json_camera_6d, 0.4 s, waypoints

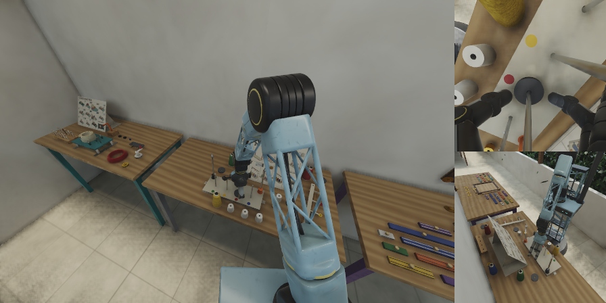R 72 247 956, 0 77 64, -12 -63 76, 60, tips 0 -42 167, 30 124 157, 0 41 169, -30 123 159. Base. Camera 827, 0 -77 -64
{"arm": {"position": [0.072, 0.247, 0.956], "rotation": [-0.992, 0.078, -0.097, -0.124, -0.632, 0.765], "gripper": 0.060, "thumb": [0.000, -0.042, 0.167], "index": [0.030, 0.124, 0.157], "middle": [0.000, 0.041, 0.169], "ring": [-0.030, 0.123, 0.159]}, "base": [0.000, 0.000, 0.000]}

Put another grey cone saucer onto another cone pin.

{"arm": {"position": [0.087, 0.142, 0.857], "rotation": [-0.901, 0.272, -0.336, -0.433, -0.577, 0.692], "gripper": 0.059, "thumb": [0.000, -0.043, 0.168], "index": [0.030, 0.122, 0.159], "middle": [0.000, 0.042, 0.170], "ring": [-0.030, 0.125, 0.157]}, "base": [0.000, 0.000, 0.000]}
